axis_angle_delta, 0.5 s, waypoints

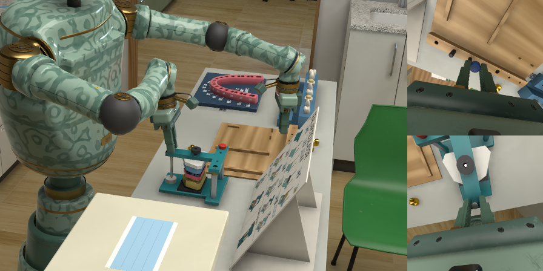R 358 0 129, 17 3 -98, 20 -98 0, 19. L 588 288 118, 1 0 -100, -45 89 0, 20. Base. Camera 1062 -1510 974, -34 83 -44, 92 40 4

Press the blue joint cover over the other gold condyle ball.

right position: 0.0 0.0 0.0
left position: -4.0 -13.6 2.9; rotation: -0.01 0.01 1.00 50.1; gripper: 0.0
base: 0.0 0.0 0.0
